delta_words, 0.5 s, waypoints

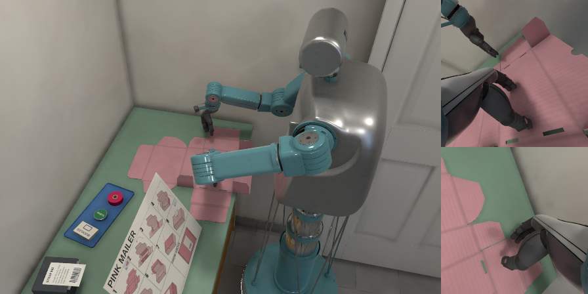R -34 1208 1396, 14 92 -36, -33 38 86, 45, tips 15 17 124, 21 77 126, 5 76 126. L -11 1249 1167, 0 100 2, 13 2 -99, 79, tips 14 1 124, 21 -90 126, 4 -96 125. Base. Camera 2085, 1 68 73, 100 -1 0

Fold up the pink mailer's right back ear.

R left 27 down 9 away 11 tipaway 1t500500500i500500499m500500500 L right 1 down 14 near 4 tipnear 1 close 1t501497500i500497500m500499500 B500500500
